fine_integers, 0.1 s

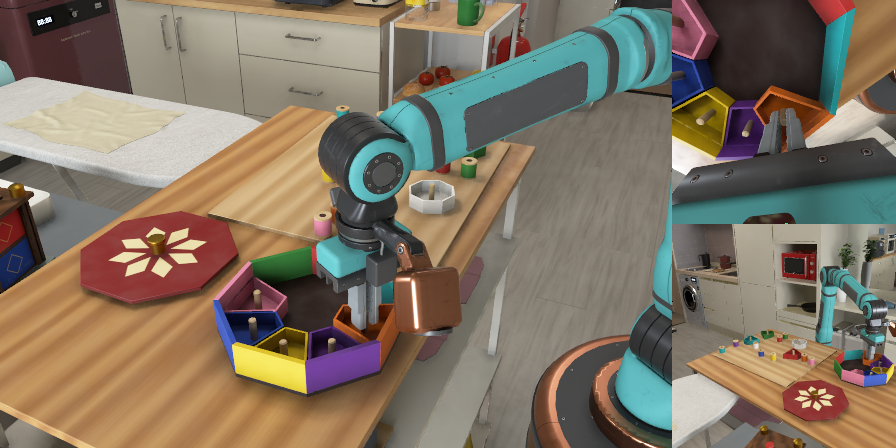R 514 490 45, 0 0 -100, -57 -82 0, 9. Base. Camera 288 1107 579, 34 -79 -52, -93 -38 -2
51367,48962,4546,29950,-9321,5,855,0,0,0

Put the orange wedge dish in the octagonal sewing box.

51287,48975,3553,29909,-9452,-12,0,-20,-18,0
